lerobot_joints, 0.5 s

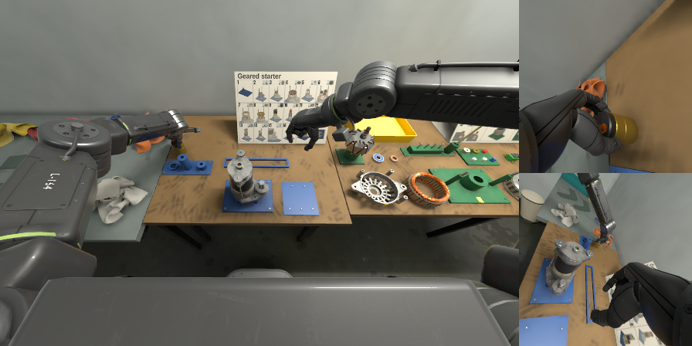R joints 117 54 -115 124 92 -43 15, 451 -106 278, 0 1 -100, 58 82 0, 22, tips 13 15 104, 13 63 105, 6 36 62, -8 33 55, -18 32 50. L joints 82 31 -120 53 59 -52 70, 664 364 52, -13 23 -97, -88 -47 1, 40, tips 13 -13 105, 21 -65 105, 6 -66 105, -8 -34 51, -17 -33 46. Torso joints 743. Base. Head 0 56. Camera 126 0 621, 56 0 -83, 0 -100 0
{"right_j1.pos": 116.9, "right_j2.pos": 53.9, "right_j3.pos": -115.0, "right_j4.pos": 123.8, "right_j5.pos": 92.2, "right_j6.pos": -42.8, "right_j7.pos": 15.4, "right_grip.pos": 27, "right_thumb_x.pos": 12.9, "right_thumb_y.pos": 15.4, "right_thumb_z.pos": 104.1, "right_index_x.pos": 12.8, "right_index_y.pos": 63.1, "right_index_z.pos": 105.1, "right_middle_x.pos": 5.7, "right_middle_y.pos": 36.1, "right_middle_z.pos": 62.1, "right_ring_x.pos": -8.4, "right_ring_y.pos": 33.3, "right_ring_z.pos": 55.2, "right_little_x.pos": -17.8, "right_little_y.pos": 32.2, "right_little_z.pos": 49.7, "left_j1.pos": 82.1, "left_j2.pos": 30.8, "left_j3.pos": -119.9, "left_j4.pos": 52.5, "left_j5.pos": 59.0, "left_j6.pos": -51.9, "left_j7.pos": 70.0, "left_grip.pos": 49, "left_thumb_x.pos": 12.9, "left_thumb_y.pos": -12.7, "left_thumb_z.pos": 104.5, "left_index_x.pos": 20.6, "left_index_y.pos": -64.5, "left_index_z.pos": 105.1, "left_middle_x.pos": 5.6, "left_middle_y.pos": -65.5, "left_middle_z.pos": 104.8, "left_ring_x.pos": -8.0, "left_ring_y.pos": -33.6, "left_ring_z.pos": 51.4, "left_little_x.pos": -17.2, "left_little_y.pos": -32.9, "left_little_z.pos": 46.4, "t1.pos": 742.9, "forward.pos": 0.0, "left.pos": 0.0, "turn_left.pos": 0.0, "pan.pos": 0.0, "tilt.pos": 56.1}

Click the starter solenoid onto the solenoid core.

{"right_j1.pos": 117.0, "right_j2.pos": 54.1, "right_j3.pos": -115.1, "right_j4.pos": 124.1, "right_j5.pos": 91.9, "right_j6.pos": -42.8, "right_j7.pos": 15.7, "right_grip.pos": 27, "right_thumb_x.pos": 12.9, "right_thumb_y.pos": 15.7, "right_thumb_z.pos": 104.0, "right_index_x.pos": 12.8, "right_index_y.pos": 63.1, "right_index_z.pos": 105.0, "right_middle_x.pos": 5.7, "right_middle_y.pos": 36.1, "right_middle_z.pos": 61.9, "right_ring_x.pos": -8.4, "right_ring_y.pos": 33.3, "right_ring_z.pos": 55.2, "right_little_x.pos": -17.4, "right_little_y.pos": 32.2, "right_little_z.pos": 49.2, "left_j1.pos": 88.4, "left_j2.pos": 35.3, "left_j3.pos": -120.9, "left_j4.pos": 65.1, "left_j5.pos": 56.2, "left_j6.pos": -56.3, "left_j7.pos": 72.8, "left_grip.pos": 30, "left_thumb_x.pos": 16.1, "left_thumb_y.pos": -51.0, "left_thumb_z.pos": 90.5, "left_index_x.pos": 18.6, "left_index_y.pos": -47.6, "left_index_z.pos": 101.1, "left_middle_x.pos": 5.0, "left_middle_y.pos": -46.6, "left_middle_z.pos": 98.9, "left_ring_x.pos": -8.0, "left_ring_y.pos": -33.6, "left_ring_z.pos": 49.4, "left_little_x.pos": -17.6, "left_little_y.pos": -34.0, "left_little_z.pos": 43.5, "t1.pos": 743.6, "forward.pos": 0.1, "left.pos": 0.1, "turn_left.pos": 0.0, "pan.pos": 0.1, "tilt.pos": 55.9}
